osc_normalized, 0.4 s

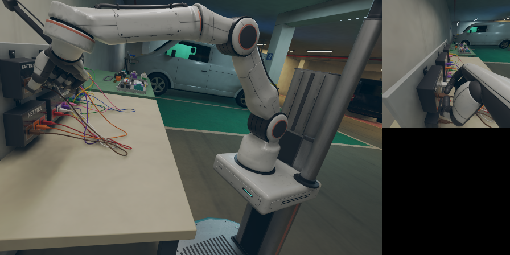R 801 -227 1049, 50 -35 -79, -42 -90 13, 0, tips 22 51 154, 26 78 158, 9 64 89, -14 61 80, -31 60 72. Base. Camera 709 496 1210, -50 -80 -31, -86 47 18

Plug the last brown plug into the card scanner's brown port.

[-0.004, 0.002, 0.002, -0.001, -0.004, 0.003, 1.00, 0.000, 0.000, 0.000, 0.000, 0.000, 0.000, 0.000, 0.000, 0.000, 0.000, 0.000, 0.000, 0.000, 0.000, 0.000, 0.000, 0.000, 0.000]
